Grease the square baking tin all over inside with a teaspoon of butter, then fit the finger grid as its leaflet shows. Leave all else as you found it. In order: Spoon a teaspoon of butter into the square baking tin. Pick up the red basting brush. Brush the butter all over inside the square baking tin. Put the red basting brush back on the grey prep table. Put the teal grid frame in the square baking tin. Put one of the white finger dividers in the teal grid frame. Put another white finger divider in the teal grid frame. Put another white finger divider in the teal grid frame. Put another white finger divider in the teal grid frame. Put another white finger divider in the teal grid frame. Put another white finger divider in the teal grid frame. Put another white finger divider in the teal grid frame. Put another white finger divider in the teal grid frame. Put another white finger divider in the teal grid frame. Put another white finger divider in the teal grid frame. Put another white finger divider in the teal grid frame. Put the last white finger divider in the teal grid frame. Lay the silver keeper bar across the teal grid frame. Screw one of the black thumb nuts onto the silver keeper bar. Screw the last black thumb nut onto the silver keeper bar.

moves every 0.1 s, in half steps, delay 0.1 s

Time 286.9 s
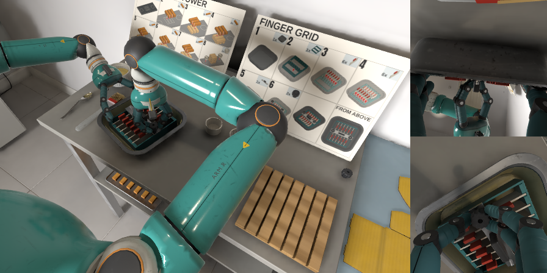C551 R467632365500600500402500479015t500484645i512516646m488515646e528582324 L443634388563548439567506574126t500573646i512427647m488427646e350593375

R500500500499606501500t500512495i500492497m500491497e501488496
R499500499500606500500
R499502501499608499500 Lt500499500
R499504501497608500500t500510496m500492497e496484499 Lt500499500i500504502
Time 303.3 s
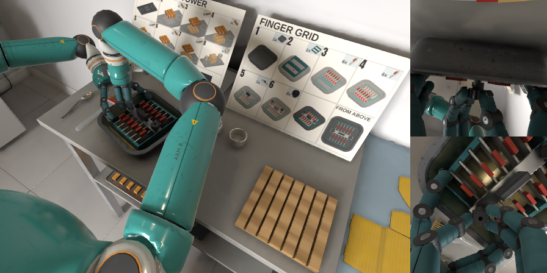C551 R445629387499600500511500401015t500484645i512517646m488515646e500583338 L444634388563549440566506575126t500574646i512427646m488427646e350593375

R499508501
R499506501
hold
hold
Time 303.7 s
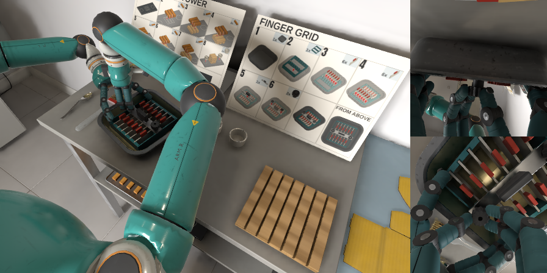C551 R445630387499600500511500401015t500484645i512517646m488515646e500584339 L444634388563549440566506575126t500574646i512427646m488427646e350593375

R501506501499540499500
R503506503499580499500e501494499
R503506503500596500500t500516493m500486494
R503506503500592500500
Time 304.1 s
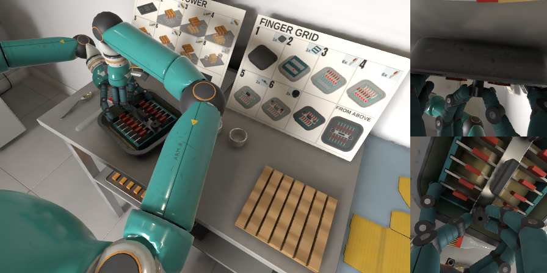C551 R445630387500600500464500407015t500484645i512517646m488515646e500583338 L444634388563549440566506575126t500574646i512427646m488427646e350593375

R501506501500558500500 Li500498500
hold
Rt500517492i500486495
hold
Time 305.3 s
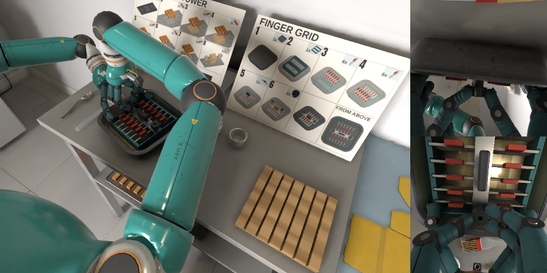C551 R445630387500600500441500419015t500484645i512517646m488515645e500583338 L444634388563549440566506575126t500574646i512427647m488427646e350593375

R501500501500546500500e499490499 Lt500499500
R503504500500586500500
R503504500499604501500 Lt500499501i500499500
R503504500499608501500e503490497
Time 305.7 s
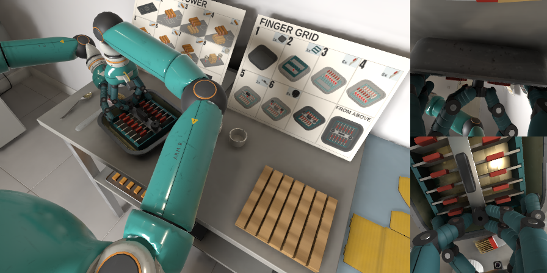C551 R445630387499600500408500460015t500484645i512517646m488515645e501581338 L444634388563549440566506575126t500574645i512427646m488427646e350593375

R501504499497608500500
R501502499499608499500
R499502499500610500500
R499504499499610501500e504492496 Lt500499500
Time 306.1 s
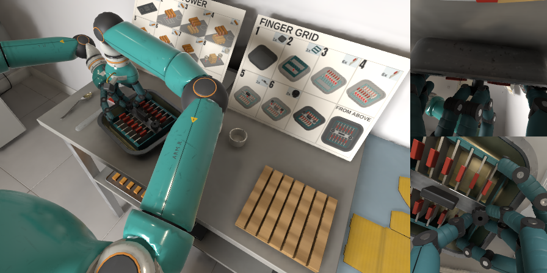C551 R446630387500600500405500530015t500484645i512517646m488515645e501580337 L444634388563549440566506575126t500573646i512427647m488427646e350593375

R499502499499608501500
R499502499497608500500t500519492i500485494m500485494
R499502499499608501500e500488497 Lt500500499
R497502500500610500500
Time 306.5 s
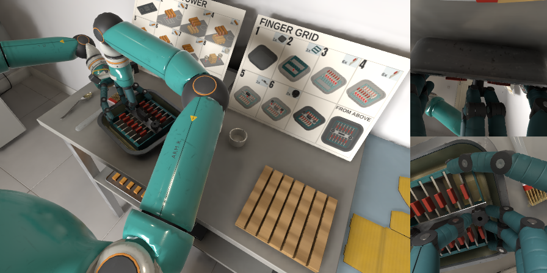C551 R445630386500600500457500590015t500484645i512517646m488514645e501578337 L444634388563549440566506575126t500573646i512427647m488427646e350593375

R497504500500610500500 Lt500501500
R497504500499608501500e496486499
R497502500499608501500
R496502501499610501500
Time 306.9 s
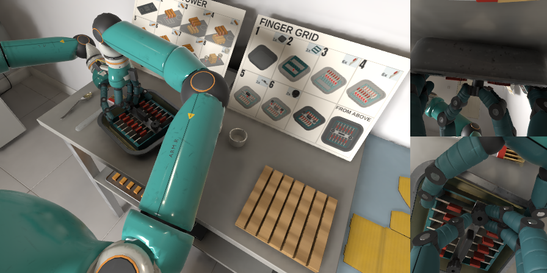C551 R445630386500600500537500593015t500484645i512517646m488514645e501575336 L444634388563549440566506575126t500574646i512427647m488427646e350593375

R496504501500610500500
R497504503500608500500e493486499
R497504503499608501500
R496504504499610501500
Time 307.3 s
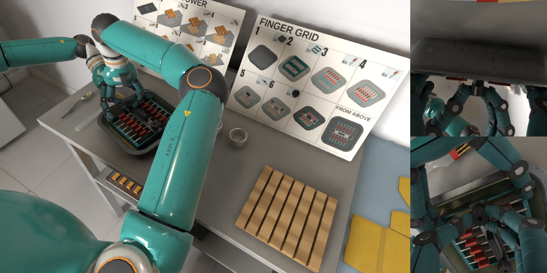C551 R445630386500600500593500536015t500484645i512517646m488514645e500572336 L444634388563549440566506575126t500574646i512427647m488427646e350593375

R497502506499608501500e492484497
R499502504499600501500t500514494i500489496m500489496
R499502504500562500500t500505499i500496499m500496499 Lt500500499
R500500503t500499500i500501500m500501500
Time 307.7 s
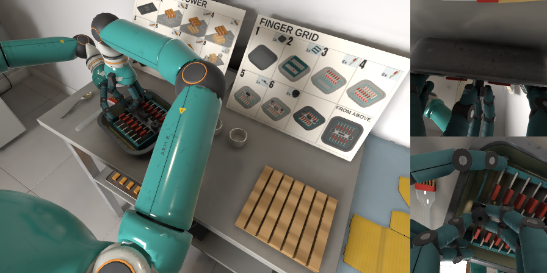C551 R444630386500600500593500462015t500484645i512517646m488515645e499569335 L444634388563549440566506575126t500574646i512427647m488427646e350593375

R500496503500498500500t500498500i500502500m500502500 Lt500501499i500500499
R500494503500482500500t500497500i500503500m500502500
R500490500500444500500
R501486499500406500500e504502499 Li500499500
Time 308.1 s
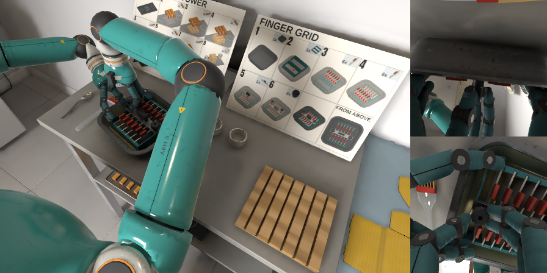C551 R444629386500600500595500469021t500481645i512520646m488518646e498569335 L444634388563549440566506575126t500574645i512427646m488427646e350593375

R501488499501388499500
R500492500501384499500t500498500m500502500 Lt500500501
R503498500500384500500m500503500 Lt500499501
R503500500500384500500t500498500m500503501e506514503
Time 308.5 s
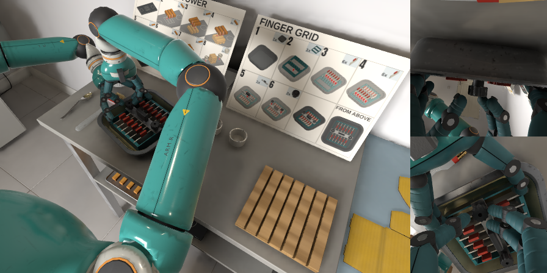C551 R444627386500600500587500550023t500479645i512521646m488518646e499571335 L444634388563549440566506575126t500575645i512427646m488427646e350593375

R503500500501384499500 Li500499500
R501500501500384500500t500499500i500501501m500502501e504512501
R503502503500386500500 Lt500499500
R501500501501384499500
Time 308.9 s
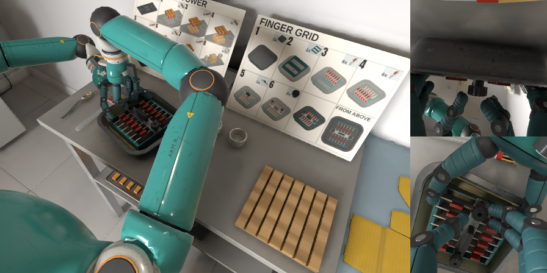C551 R445627386500600500517500599026t500478645i512521646m488521647e500574336 L444634388563549440566506575126t500574646i512427646m488427646e350593375

R501502501501384499500e500508503
R501502501500384500500
R501500504500384500500
R501500504501384499500e496506504
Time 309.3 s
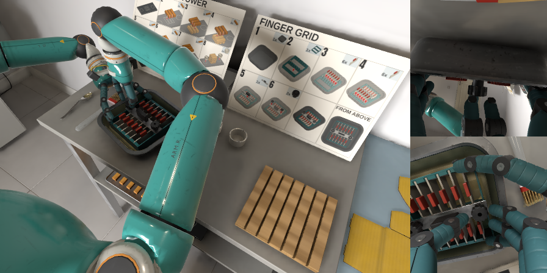C551 R445627386500600500435500576027t500477645i512522647m488522647e501577337 L444634388563549440566506575126t500574645i512427646m488427646e350593375

R500500503501384499500 Li500500501
R499500501500384500500 Lt500499501
R499502504500384500500
R499502504501384499500e496502501
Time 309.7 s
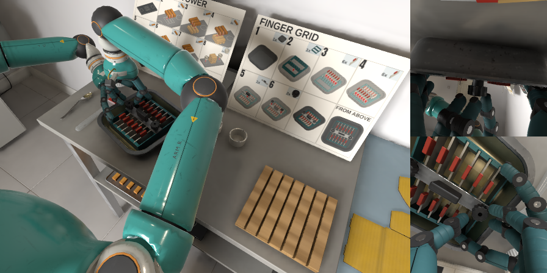C551 R445627387500600500400500499027t500477645i512522647m488522647e500579337 L444634388563549440566506575126t500574646i512427647m488427646e350593375

R499502501501384499500
R497500500500386500500
R497498503500384500500 Li500500499
R497502503501384499500e500506500 Li500500499
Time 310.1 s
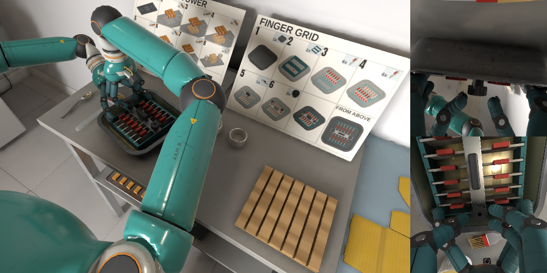C551 R445627387500600500437500423027t500477645i512522647m488522647e500581338 L444634388563549440566506575126t500573646i512427647m488427646e350594375

R497504500501384499500
R497504500500384500500 Lt500500499
R499512499500384500500e500510503
R499516499500392500500t500504500i500495500m500495500e503506500
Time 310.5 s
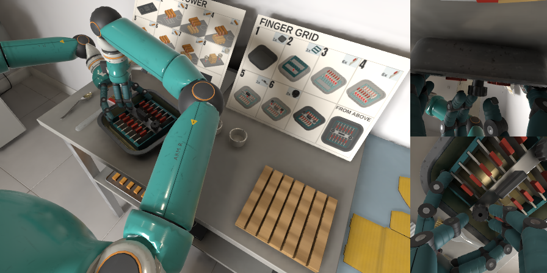C551 R445627387500600500519500402027t500477645i512522647m488522647e499583339 L444634388563549440566506575126t500574646i512427646m488427646e350593375

R500514500500428500500t500505500i500494500 Lt500501500
R500510500500466500500m500495500
R499506501501488501500t500504500i500495500m500496500
Rt500504498i500495498m500496498 Lt500499500
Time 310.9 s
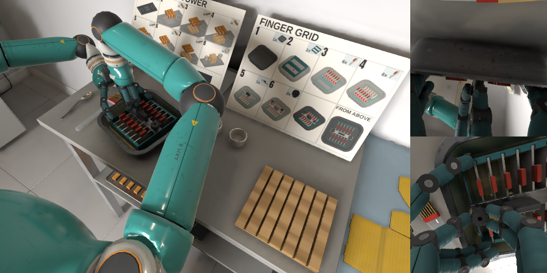C551 R444630387500600500561500420019t500482645i512518647m488517647e500584339 L444634388563549440566506575126t500574645i512427646m488427646e350593375

Rt500509496i500491496m500493497
Rt500512495i500489495m500490496
R499502501500508500500t500509497i500491497m500493498
R500502503500550500500t500510496i500491497m500492497 Lt500499501i500501500
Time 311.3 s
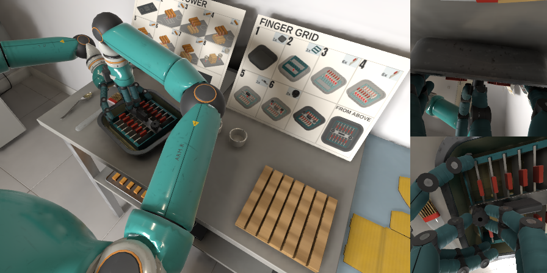C551 R444630387499600500560500420015t500484644i512516646m488515646e500585339 L444634388563549440566506575126t500574645i512427646m488427646e350593375

R500502503500594500500
R500504503500614500500t500511495i500489496m500490496e501494499 Lt500498501
R501504501499618501500t500513494i500488495m500489496 Lt500498501
R501502501499618501500t500515493i500486494m500488495 Li500500501
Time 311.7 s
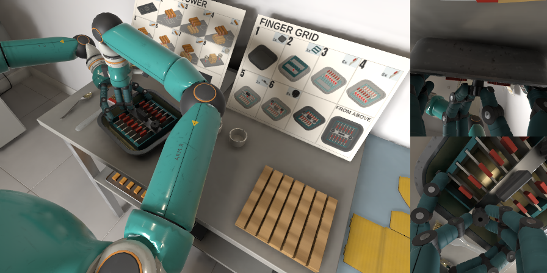C551 R445630387500600501496501400014t500484644i512516646m488515646e500584339 L444634388563549440566506575126t500574646i512427646m488427646e350593375

R501502501499618501500t500516493m500488495e503490500
R501502501499618501500t500517493i500485495m500487495
R501502501499618501500t500517492i500484494m500486495
R501502501499618501500t500518492
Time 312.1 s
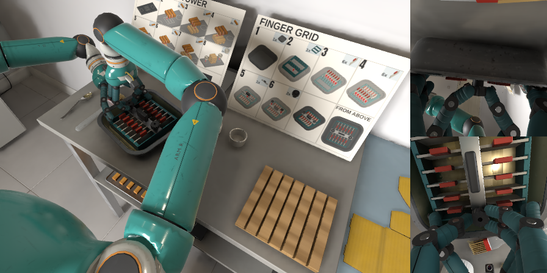C551 R445630387500600500420500441014t500484644i512516646m488515645e501583338 L444634388563549440566506575126t500573646i512427647m488427646e350593375

R501502501499618499500e500488497 Li500501500e501502501
R500502500499618499500
R500502500499620501500
R500502500499620501500t500517493i500486495m500488496e504492496 Lt500499500
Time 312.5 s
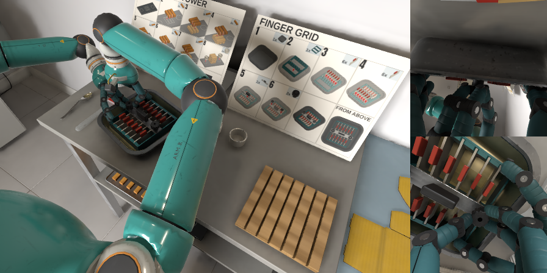C551 R445630387500600500403500525014t500484644i512516646m488514645e501581338 L444634388563549440566506575126t500573646i512427647m488427646e350593375

R500502500499618501500
R500502500500618500500
R500502500500618500500e499488499
R499502501499618501500t500516493
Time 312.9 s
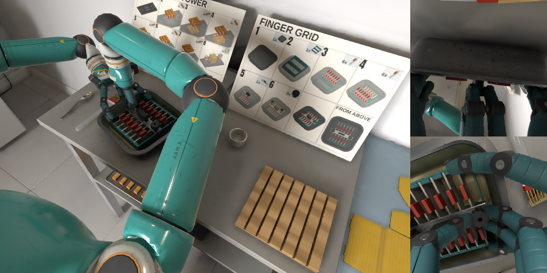C551 R445630386500600500459500591014t500484644i512516646m488514646e501580337 L444634388563549440566506575126t500574646i512427647m488427646e350593375

R499502501499618501500e497484497 Lt500499501
R499502501499618501500t500515494i500487496m500489496
R499504501500618500500 Lt500498501
R499504501500618500500
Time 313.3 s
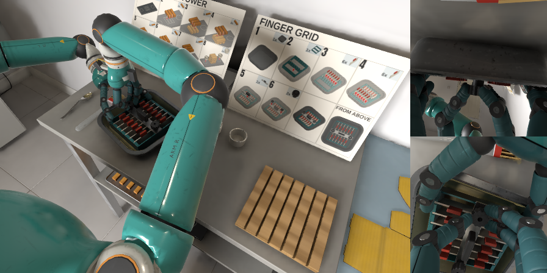C551 R445630386500600500545500589014t500484644i512516646m488514646e501576337 L444634388563549440566506575126t500574646i512427647m488427646e350593375

R499504501499618501500t500514494i500488495m500490496e496488499
R497504503499618501500 Lt500499500
R497504503497618500500t500513495i500489496m500491497
R497504503497618500500e492484497
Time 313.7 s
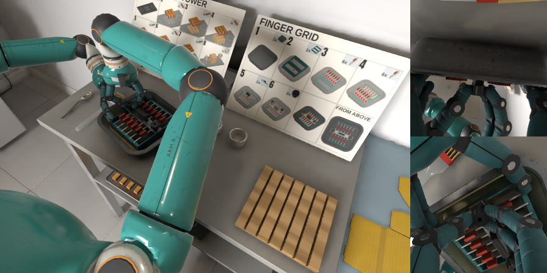C551 R444630386500600501598500521014t500484644i512515646m488514646e500574336 L444634388563549440566506575126t500573646i512427646m488427646e350593375

R500502503499610501500t500510496i500492497m500493497
R499502501500568500500t500503499i500497499m500497499
R499500501t500499500i500501500m500501500
R499498501500498500500t500498500i500502500m500502500
